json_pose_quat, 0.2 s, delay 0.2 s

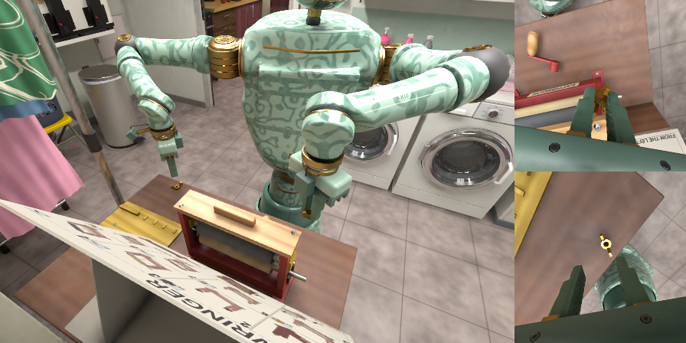R 259 -388 96, 0 1 -100, -89 -46 0, 38. L 491 11 209, -1 1 -100, 73 69 0, 15. Base. Camera 868 -64 619, -77 -8 -64, -11 99 1
{"right": {"position": [0.259, -0.388, 0.096], "rotation": [0.003, -0.855, 0.519, 0.002], "gripper": 0.038}, "left": {"position": [0.491, 0.011, 0.209], "rotation": [0.004, -0.396, -0.918, -0.001], "gripper": 0.015}, "base": [0.000, 0.000, 0.000]}

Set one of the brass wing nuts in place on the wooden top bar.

{"right": {"position": [0.250, -0.392, 0.078], "rotation": [0.002, -0.856, 0.516, 0.000]}, "left": {"position": [0.534, -0.021, 0.239], "rotation": [0.000, -0.323, -0.946, -0.002], "gripper": 0.000}}
